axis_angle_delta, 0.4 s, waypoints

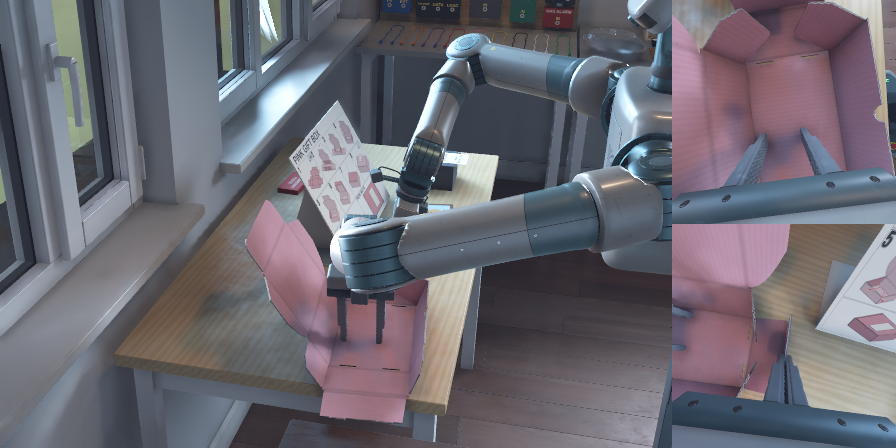R 546 -199 69, 28 0 -96, 9 -100 2, 2. L 557 28 17, 2 -20 -98, -100 -10 0, 60. Base. Camera 285 1499 1000, 19 -88 -44, -98 -22 0

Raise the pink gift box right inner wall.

right position: -0.1 5.1 5.0; rotation: -0.95 -0.07 -0.29 8.7; gripper: 0.0
left position: 0.0 -0.2 -0.8; rotation: -0.97 0.18 -0.14 0.9; gripper: 6.0
base: 0.0 0.0 0.0
